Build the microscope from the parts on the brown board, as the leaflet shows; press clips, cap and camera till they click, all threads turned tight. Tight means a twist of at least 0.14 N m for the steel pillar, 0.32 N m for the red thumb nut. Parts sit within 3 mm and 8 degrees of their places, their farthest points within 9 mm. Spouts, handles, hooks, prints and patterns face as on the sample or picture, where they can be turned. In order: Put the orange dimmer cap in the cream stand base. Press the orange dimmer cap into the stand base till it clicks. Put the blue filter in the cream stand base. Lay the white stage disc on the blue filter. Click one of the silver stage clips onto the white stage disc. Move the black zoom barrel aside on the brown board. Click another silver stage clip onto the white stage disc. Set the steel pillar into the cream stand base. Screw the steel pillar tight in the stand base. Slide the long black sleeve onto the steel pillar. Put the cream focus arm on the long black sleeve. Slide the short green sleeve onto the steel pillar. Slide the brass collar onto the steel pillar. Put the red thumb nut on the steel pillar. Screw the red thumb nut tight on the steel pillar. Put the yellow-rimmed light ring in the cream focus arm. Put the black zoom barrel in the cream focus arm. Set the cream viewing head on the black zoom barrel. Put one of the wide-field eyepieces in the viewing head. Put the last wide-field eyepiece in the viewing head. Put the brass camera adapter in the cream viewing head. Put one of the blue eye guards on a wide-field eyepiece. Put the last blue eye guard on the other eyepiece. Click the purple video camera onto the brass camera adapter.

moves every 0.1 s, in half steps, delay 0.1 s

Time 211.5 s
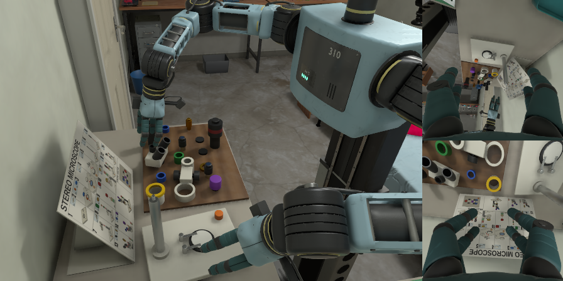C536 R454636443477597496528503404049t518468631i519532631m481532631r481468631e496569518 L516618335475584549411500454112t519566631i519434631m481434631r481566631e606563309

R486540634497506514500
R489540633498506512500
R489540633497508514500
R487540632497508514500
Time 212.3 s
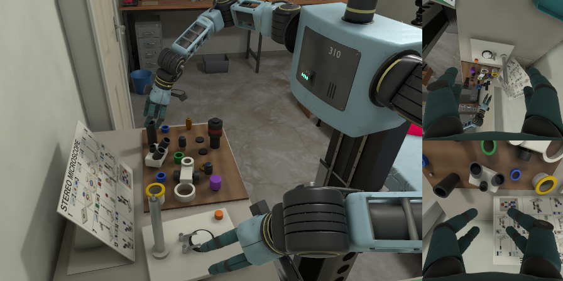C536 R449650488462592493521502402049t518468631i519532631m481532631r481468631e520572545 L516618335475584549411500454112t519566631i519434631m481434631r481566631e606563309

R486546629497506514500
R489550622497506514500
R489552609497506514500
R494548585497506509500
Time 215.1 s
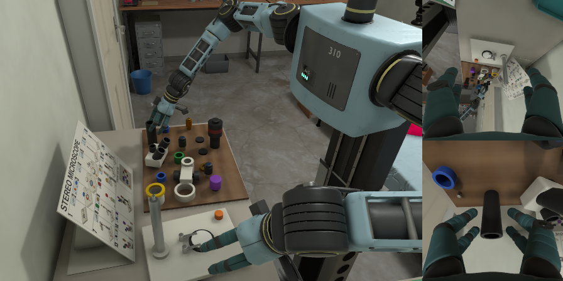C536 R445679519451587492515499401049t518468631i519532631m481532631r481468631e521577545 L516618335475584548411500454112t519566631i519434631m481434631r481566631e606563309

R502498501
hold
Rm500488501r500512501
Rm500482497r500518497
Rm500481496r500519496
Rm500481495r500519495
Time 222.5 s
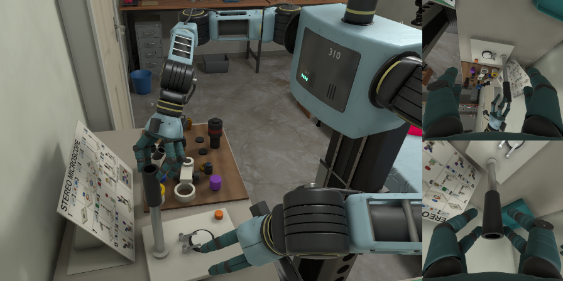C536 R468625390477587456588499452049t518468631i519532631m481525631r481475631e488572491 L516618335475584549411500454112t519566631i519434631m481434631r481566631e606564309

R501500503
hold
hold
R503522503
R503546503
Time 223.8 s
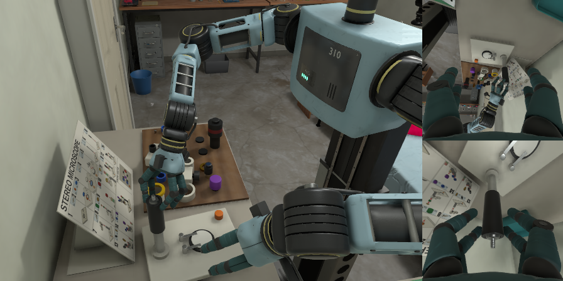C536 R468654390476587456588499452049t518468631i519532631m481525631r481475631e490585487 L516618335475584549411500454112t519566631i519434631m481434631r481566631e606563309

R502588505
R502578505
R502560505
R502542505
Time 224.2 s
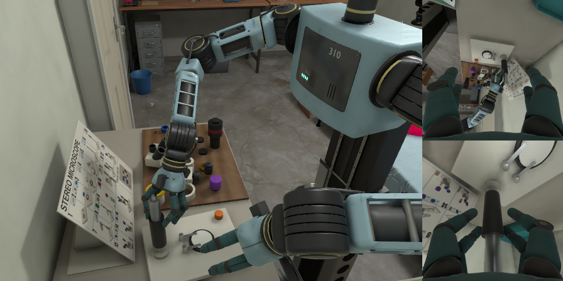C536 R468669390476587456588499452049t518468631i519532631m481525631r481475631e493593485 L516618335475584548411500454112t519566631i519434631m481434631r481566631e606563309

hold
hold
R502500505e498494493
Re498494495
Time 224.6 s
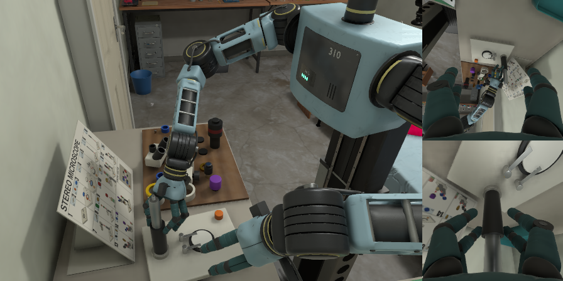C536 R469673390476587456588499452049t518468631i519532631m481525631r481475631e493594484 L516618335475584549411500454112t519566631i519434631m481434631r481566631e606563309

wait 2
Rm500490498r500510498
Rm500501500r500501500
Rt500498500i500502500m500502500r500498500
R500496504t500499500i500501500m500502500r500498500
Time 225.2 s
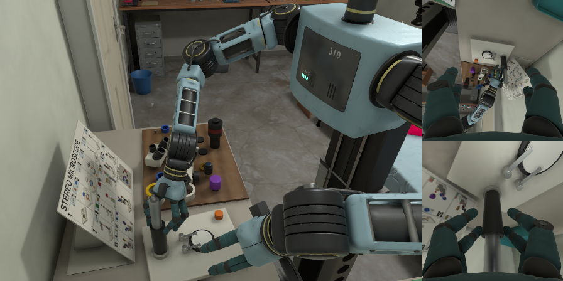C536 R469673390476587456588500452049t518468631i519532631m481526632r481474632e493594484 L516618335475584549411500454112t519566631i519434631m481434631r481566631e606563309

R501494503
R501492503
R501482503
R501470503m500504500r500496500
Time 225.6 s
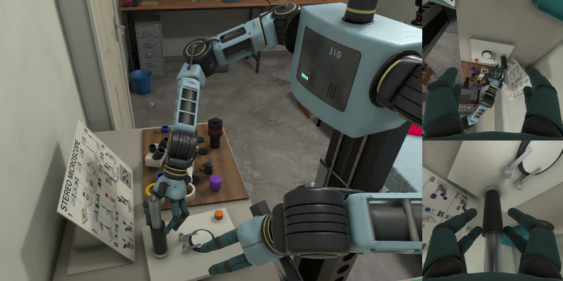C536 R469673390476587456588500452051t518467631i519533631m481528632r481472632e493593484 L516618335475584549411500454112t519566631i519434631m481434631r481566631e606563309

R501454503m500506500r500495500
R502444501
R501448503
R501458503
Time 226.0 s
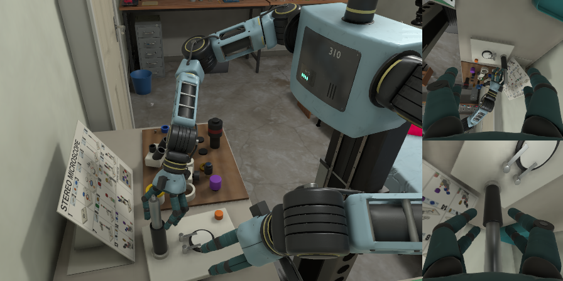C536 R469665390476586456588500452051t518467631i519533631m481532632r481468632e492590486 L516618335475584549411500454112t519566631i519434631m481434631r481566631e606563309

R501474503
hold
hold
hold
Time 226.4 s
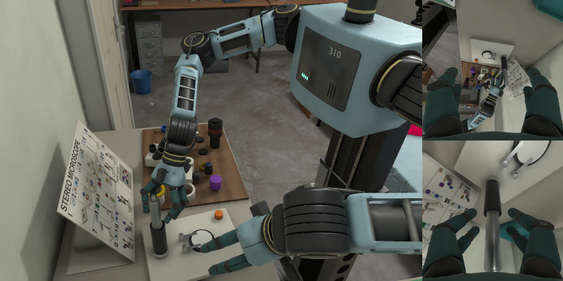C536 R469661390476587456588500452051t518467631i519533631m481533632r481468632e491588487 L516618335475584549411500454112t519566631i519434631m481434631r481566631e606563309

hold
R502478507504496500500t500489500i500512500m500512500r500488500
R504458517510490502500
R509450544518482503500i500510500m500510499e489454524
R515460574525474501500
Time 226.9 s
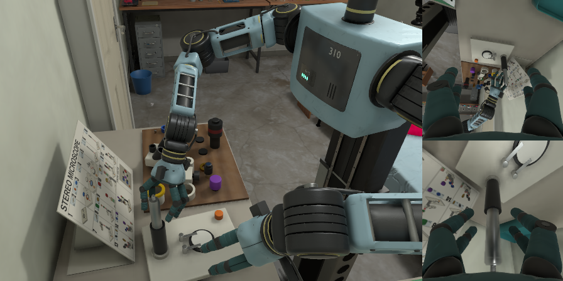C536 R469657392477588458589501455069t518457631i519542631m481542632r481459632e490585488 L516618335475584549411500454112t519566631i519434631m481434631r481566631e606563309

R521488599530468500500
R523518611530466499500
R522544613531466497500
R521558610531464497500
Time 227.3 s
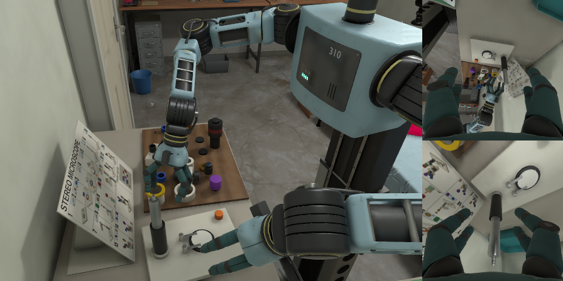C536 R472656407483594469596508472073t518456631i519544631m481545631r481456632e490580498 L516618335475584549411500454112t519566631i519434631m481434631r481566631e606563309

R520564608530464494500
R521568604530464494500e508506531
R522572602529464492500e507508522
R521574599526464493500e506508517
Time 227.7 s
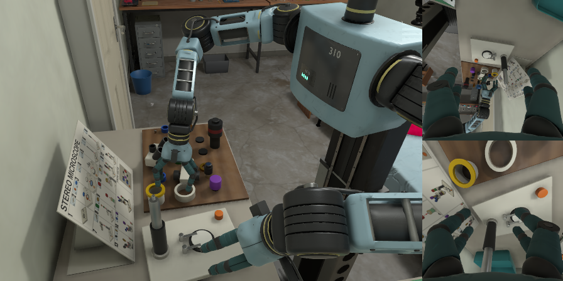C536 R475667425491598483599509494073t518456631i519544631m481545631r481456632e492581504 L516618335475584549411500454112t519566631i519434631m481434631r481566631e606563309

R517574592524466492500
R515570580522468491500
R512560560518474492500
R510550542513482494500
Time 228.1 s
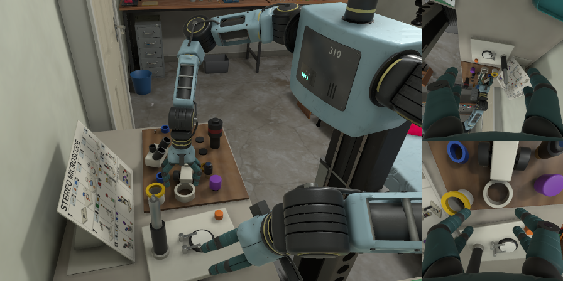C536 R478679440498600495599503514073t518456631i519545631m481545631r481456632e493583506 L516618335475584548411500454112t519566631i519434631m481434631r481566631e606563309

R507540526508490496500
R504530517504496500500
R503520510
hold
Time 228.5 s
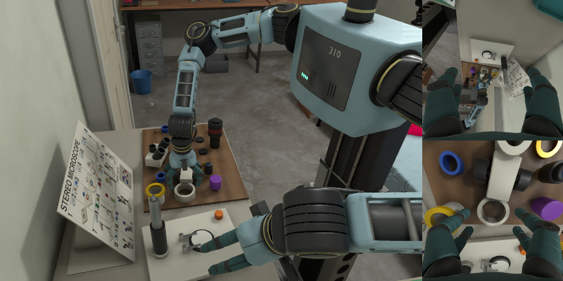C536 R479686445500600500598500521073t518456631i519545631m481545631r481456632e493586505 L516618335475584548411500454112t519566631i519434631m481434631r481566631e606563309

R501502503
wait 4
R502498501
hold
hold
R503520499
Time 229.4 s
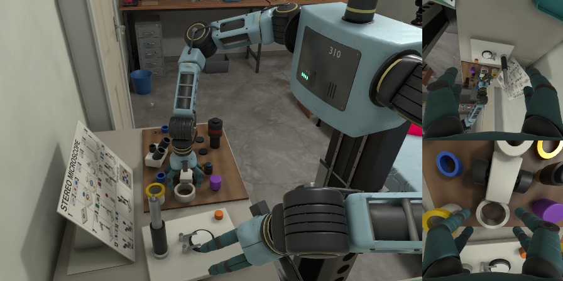C536 R479687445500600500598500520073t518456631i519545631m481545631r481456632e493586505 L516618335475584548411500454112t519566631i519434631m481434631r481566631e606563309

R503540499
R503550499
R502544501
R501528503
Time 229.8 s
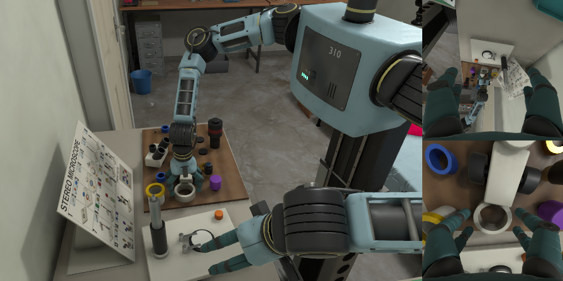C536 R479694444500600500598500521073t518456631i519545631m481545631r481456632e494590502 L516618335475584548411500454112t519566631i519434631m481434631r481566631e606563309

hold
hold
hold
R501500503t500505500i500495500m500494500r500504499
R502502501
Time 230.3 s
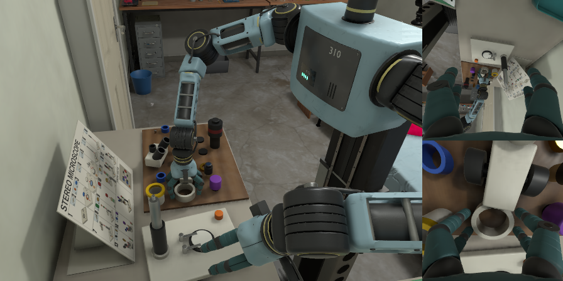C536 R479696445500600500598500521073t518456631i519544631m481545631r481456632e494591501 L516618335475584548411500454112t519566631i519434631m481434631r481566631e606563309

Rt500505500r500504500
Rt500505500i500495500m500495500r500505500
Rt500505500i500495500m500495500r500505500
Rt500505500i500495500m500495500r500505500
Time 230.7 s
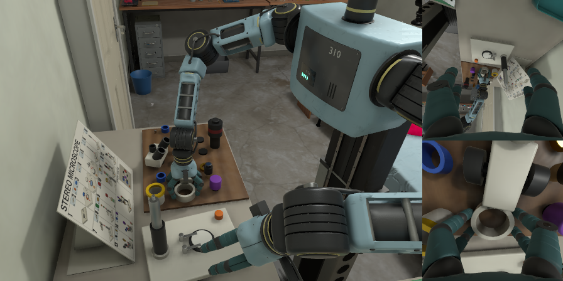C536 R479696444500600500598500520061t518462631i519539631m481539631r481461631e494591501 L516618335475584549411500454112t519566631i519434631m481434631r481566631e606563309

Rt500499500i500501500m500495500r500505500
Rt500501500i500499500m500499500r500501500
Rt500514497i500478496m500479496r500521496
Rt500529493i500458487m500460487r500540487
Rt500537486i500447475m500448475r500551475
